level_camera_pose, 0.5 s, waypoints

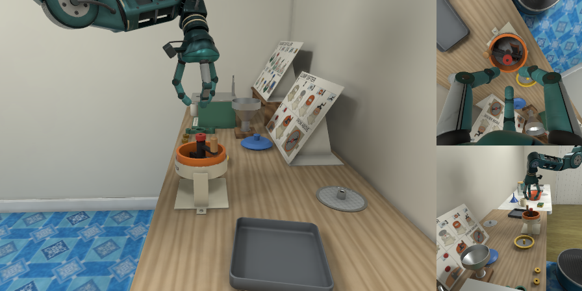R -47 148 694, 0 100 0, -38 0 93, 40, tips 0 -28 152, 25 14 153, -25 14 153. Base. Camera 412, 0 36 93, 100 0 0
R488537424500600500462500593040t500500500i500500500m500500500 B500500500

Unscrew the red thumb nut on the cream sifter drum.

R489560422500600500479500598040i500500499m500500499
